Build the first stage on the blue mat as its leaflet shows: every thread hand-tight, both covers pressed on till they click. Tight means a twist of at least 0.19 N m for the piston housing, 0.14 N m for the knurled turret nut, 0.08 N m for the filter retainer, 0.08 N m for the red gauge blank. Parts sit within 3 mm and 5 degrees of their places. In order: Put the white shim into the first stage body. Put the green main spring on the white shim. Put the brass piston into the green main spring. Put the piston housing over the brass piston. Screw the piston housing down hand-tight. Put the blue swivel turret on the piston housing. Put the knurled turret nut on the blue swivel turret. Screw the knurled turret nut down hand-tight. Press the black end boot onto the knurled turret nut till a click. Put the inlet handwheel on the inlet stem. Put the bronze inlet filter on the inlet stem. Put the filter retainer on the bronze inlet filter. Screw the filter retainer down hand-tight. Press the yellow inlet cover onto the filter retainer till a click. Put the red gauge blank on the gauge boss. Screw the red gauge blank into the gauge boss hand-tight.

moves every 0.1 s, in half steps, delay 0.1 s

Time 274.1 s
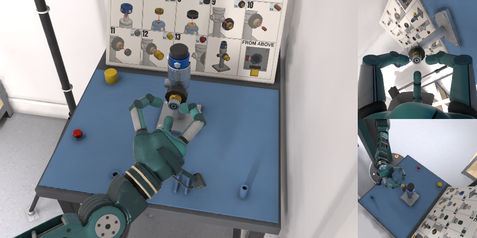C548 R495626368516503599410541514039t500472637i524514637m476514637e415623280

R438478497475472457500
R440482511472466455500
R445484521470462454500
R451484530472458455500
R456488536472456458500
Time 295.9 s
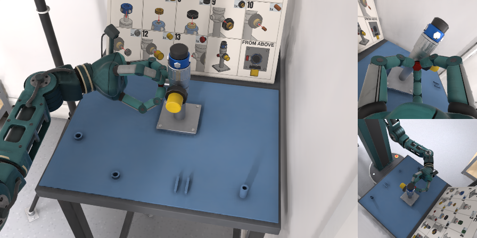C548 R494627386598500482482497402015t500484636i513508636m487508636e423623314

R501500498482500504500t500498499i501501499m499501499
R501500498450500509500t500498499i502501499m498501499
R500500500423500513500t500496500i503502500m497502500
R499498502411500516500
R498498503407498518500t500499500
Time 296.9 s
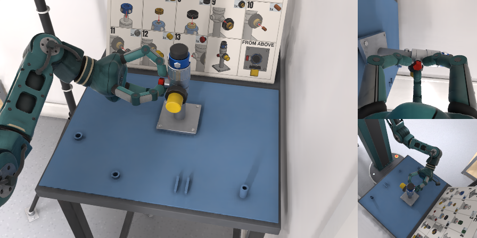C548 R493627386599499483494404471026t500478636i518511636m481511636e425617326

R500500500405502517500
R502498501404502516500
R500498500416502515500
R500498500451502510500
hold
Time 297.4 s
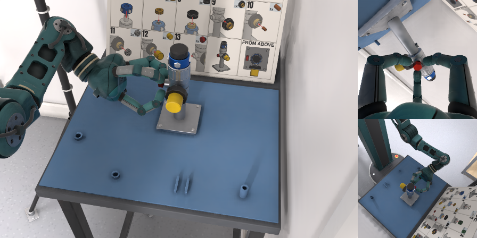C548 R493627386599499483509417554027t500478636i519511636m481511637e428606341

hold
hold
Rt500504500i497498500m503498500
Rt500505500i496497500m504497500
Rt500505500
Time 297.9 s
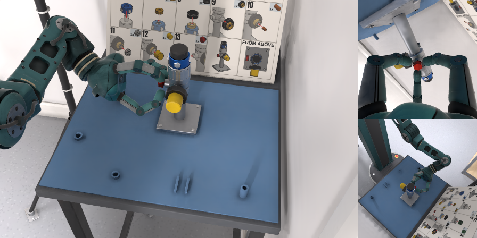C548 R493627386598500482511421560025t500479636i518510637m482511637e428604342

R500500500503498500500t500504500i496497500m504497500
Rt500499500i499500500m504497500
R500500500503500500500t500499499i499499499m501500499
R500500500508500499500t500503498i494496496m505497496
R500500500521500496500t500507496i490494493m509495493
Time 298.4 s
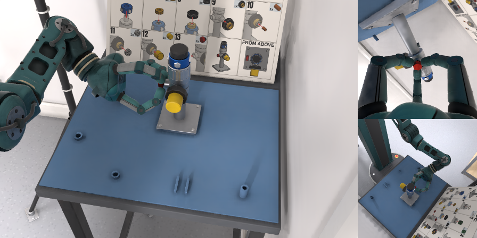C548 R493627386599500483510419558018t500482636i515509637m486508637e428605342

R500500500554500489500i491495494m508495494
R500500500586500484500i491495493m509495493
R498500499603500482500t500506496i491495493
R498500499606500482500t500507495i489494492m510494492
R498500499605500481500t500508495i488493492m511493492
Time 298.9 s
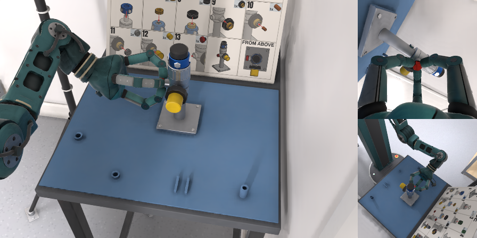C548 R494627386598500482501400504014t500484635i513508636m487508636e426613332

R498500499605500481500i488493491m512493491
R498500499606498479500t500508495
R498500499603498479500
R497500500597498480500
R497500500592500484500
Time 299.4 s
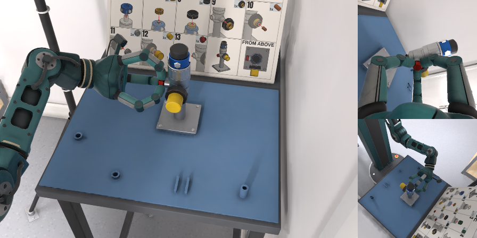C548 R494627386598500482485442420014t500484635i513508636m487507635e424622317

R497500500566498488500
R497500500529498492500
hold
hold
Rm511494493
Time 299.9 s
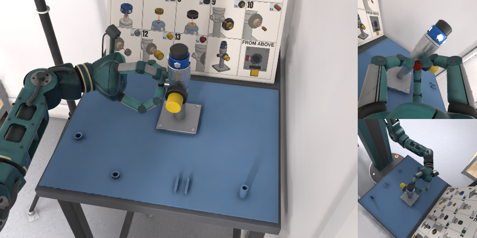C548 R494627386598501482483487402014t500485635i513508636m487507635e423624314

Rt500504498i494497497m505497497
Rt500499500i499500500m501500500
Ri501500500m499500500
R500500500492500501500t500499499i501501499m499501499
R500500500461500507500t500498499i501501499m498501499
R500500500429500513500t500497499i502501499m498501499
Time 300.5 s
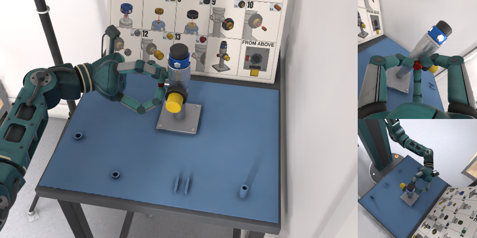C548 R494627386598500482483474405019t500482635i515509636m485508636e423623314

R500498500409500515500t500496500i503502500m497502500
R500498500397500518500t500498500
R500500503390500520500m498501500
R500500503390500520500t500500501m498501500
R500498503390500520500t500499501m499501501
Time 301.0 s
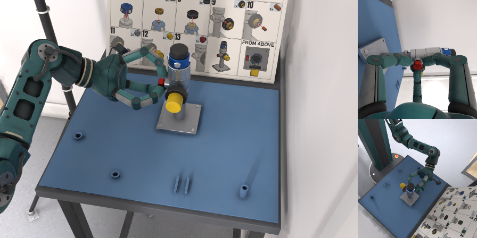C548 R493627386599499483492410456025t500479635i518511636m482510636e424620322

R500498500390502520500
R500498500391502518500
R500498500393502520500
R500498500419502515500
R500498500464502507500i501500500
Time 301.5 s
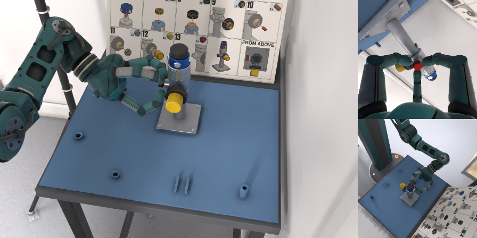C548 R493627386599500483509415552027t500478636i518511636m481511637e427608339

hold
hold
hold
Rt500505500i496498500m504497500
hold
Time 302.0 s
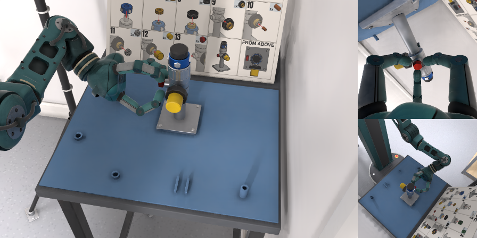C548 R493627386598500483510420559027t500478636i519511636m481511637e428605342

Ri496498500m505497500
Rt500504500i496498500m505497500
Ri496498500m505497500
R500502500503500500500t500500499i498499498m502499498
R503502500510500497500t500503497i493496495m507496494
R503500500522500497500t500507494i488493490m512493489
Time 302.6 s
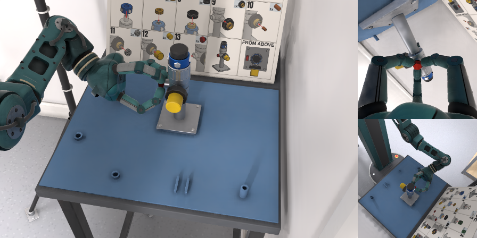C548 R493627386598500483510418557017t500483636i515508637m486508637e428605341

R500500500555500492500t500509494i487493490m514492489
R500502500586500484500t500508495i488493491m513493490
R497502500602500481500m512493491
R497502500605500481500
R497500500605498481500
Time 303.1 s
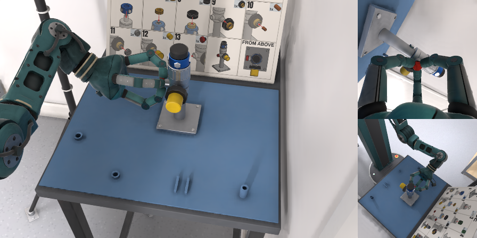C548 R494627386598500482499400494014t500484635i513508635m487507635e426615329

R497500500605498481500
R498500499607500480500
R498500499606500479500
R497500500597498480500
R497500500590498482500
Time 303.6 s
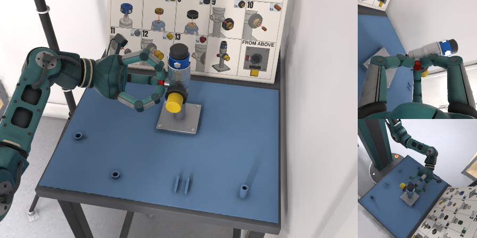C548 R494627386598500481485442420014t500484635i513508635m488507635e424622318

R497500500567498486500
R499500502531498494500
hold
hold
Rt500505497i492495495m509495494
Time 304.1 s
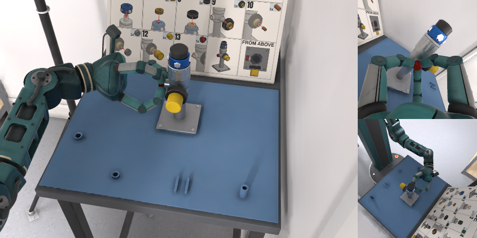C548 R494627386598501482483487402014t500484635i513508635m488507635e423624314

R497500500498500499500t500502499i497498498m503498498
Rt500499500i501500500m499500500
R500500500492500501500t500499500
R500498500462502506500t500498499i501501499m499501499
R500498500429500513500t500498499i501501499m498501499
R500500500410500518500t500496500i503502500m497502500
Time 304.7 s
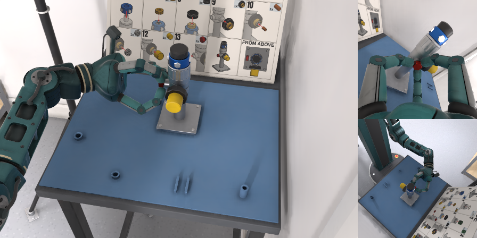C548 R494627386598499482483467407018t500482635i515509635m486508636e423623315

R500500500398500519500t500497500
R500498503393500520500t500499500m497502500
R500498503390500520500t500500501
R500500503390500520500t500500501m498501500
R500500500390500520500t500499501i501501501m499501501
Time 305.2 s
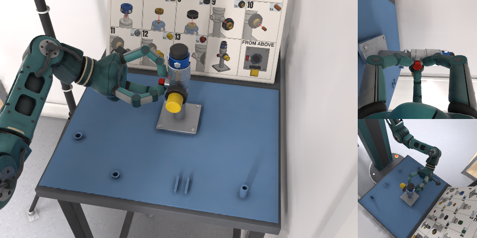C548 R494627386598499483493406465025t500479635i518510636m482510636e425618325

R500498500391502521500
R500498500393502520500
R500498500420502514500
R500500500464502507500
hold
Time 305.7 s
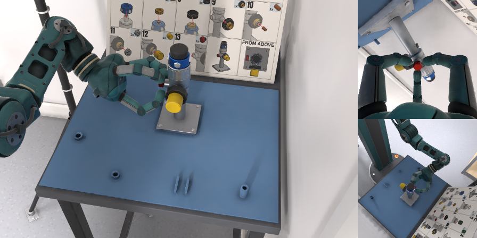C548 R494627386599500483510419558027t500478636i519511636m481511636e428605342

R501498498500500500500
hold
Rt500501500
Rt500505500i496498500m504498500
hold
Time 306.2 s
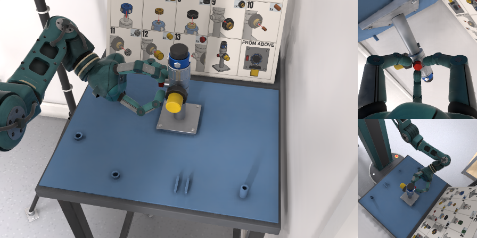C548 R494627386599500483510419558025t500480636i518511637m482511637e428605342

Rt500504500i496497500m504497500
R500500500503500500500t500503500i496497500m504497500
Rt500503500i496497500m504497500
Rt500499500i499499499m501499499
R500500500506500499500t500503497i494496495m506497495
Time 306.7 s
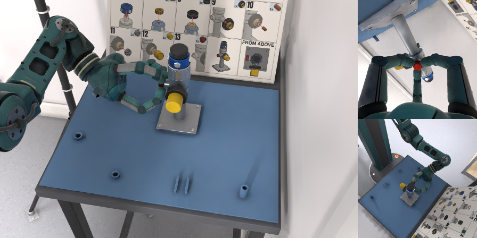C548 R494627386599500483510419557017t500484637i514508638m486508637e428605341

R500500500514500498500t500507495i489494491m511494491
R500500500541500494500t500509493i487492489m513492489
R498500499575500486500t500508495m512493491
R497500500596500482500i488493491
R497500500605500481500
